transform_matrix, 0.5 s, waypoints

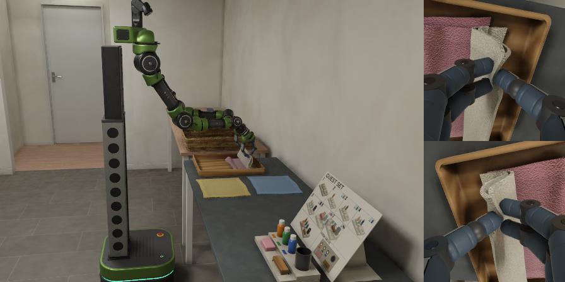R 715 -90 917, 17 0 -99, -98 9 -17, 0, tips 0 -2 141, 12 13 145, -12 13 145. L 715 109 920, 17 1 -99, 98 9 17, 0, tips 0 9 146, 12 -8 146, -12 -8 147. Base. Camera 81 -2200 1632, 17 95 -28, 98 -17 3
right matrix: -0.084 -0.982 0.168 0.715 -0.996 0.085 0.001 -0.090 -0.015 -0.167 -0.986 0.917; gripper: 0.000; thumb: 0.000 -0.002 0.141; index: 0.012 0.013 0.145; middle: -0.012 0.013 0.145
left matrix: -0.088 0.982 0.167 0.715 0.996 0.088 0.008 0.109 -0.007 0.167 -0.986 0.920; gripper: 0.000; thumb: 0.000 0.009 0.146; index: 0.012 -0.008 0.146; middle: -0.012 -0.008 0.147
base: 0.000 0.000 0.000

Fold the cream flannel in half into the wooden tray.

right matrix: -0.084 -0.981 0.173 0.716 -0.996 0.085 -0.001 -0.090 -0.014 -0.173 -0.985 0.916; thumb: 0.000 0.010 0.135; index: 0.012 0.001 0.140; middle: -0.012 0.001 0.141
left matrix: -0.088 0.980 0.176 0.717 0.996 0.089 0.003 0.109 -0.013 0.176 -0.984 0.919; thumb: 0.000 -0.013 0.133; index: 0.012 0.008 0.138; middle: -0.012 0.010 0.138
